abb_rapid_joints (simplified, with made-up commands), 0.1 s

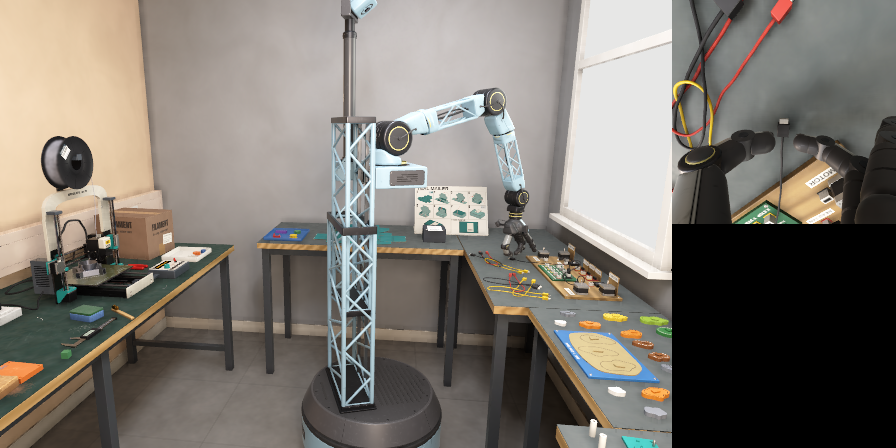R joints -13 68 -2 92 1 19 -12, 723 125 25, 1 -2 -100, 91 41 0, 21, tips 0 -23 158, 30 123 158, 0 22 160, -30 124 157. Torso joints 738. Base. Camera -506 -1774 635, 19 96 -21, 98 -19 0
MoveAbsJ [-12.6,68.3,-1.7,92.4,0.5,19.0,-12.4], v10, fine, tool0;
g_MoveTo 21.1;
Set_thumb [0.0,-22.7,157.9];
Set_index [30.3,123.2,158.4];
Set_middle [0.0,21.7,160.2];
Set_ring [-30.3,124.2,157.1];
Set_torso [738.5];
Set_base [0.0,0.0,0.0];

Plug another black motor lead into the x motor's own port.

MoveAbsJ [-13.7,70.3,-2.7,91.4,0.8,17.6,-11.3], v150, fine, tool0;
g_MoveTo 21.4;
Set_thumb [0.0,-23.0,158.0];
Set_index [30.3,124.9,157.3];
Set_middle [0.0,22.3,160.5];
Set_ring [-30.3,124.4,156.9];
Set_base [0.2,0.0,0.0];
